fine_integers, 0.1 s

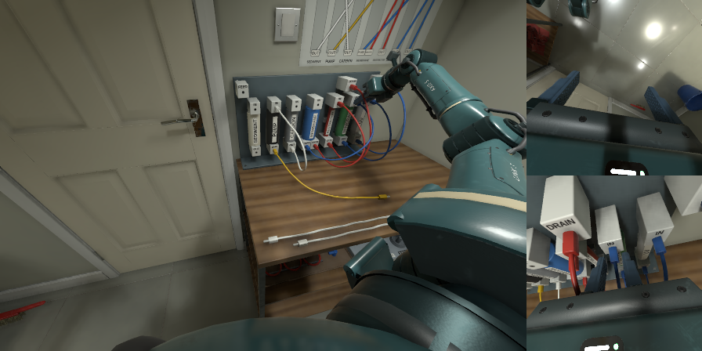R 483 -765 267, 71 -26 -65, -35 -94 -1, 26. L 301 378 210, 0 0 -100, 1 100 0, 110. Base. Head -34 38. Camera 102 -48 459, 65 -44 -62, -56 -83 0
48316,-76529,26736,26933,-4885,12390,2646,30130,37829,20958,111,31405,-74,11000,0,0,0,-5915,6622

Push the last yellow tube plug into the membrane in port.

45055,-75302,27858,26940,-4869,12400,2646,30089,37847,20971,111,31397,-78,11000,4,0,2,-5908,6618
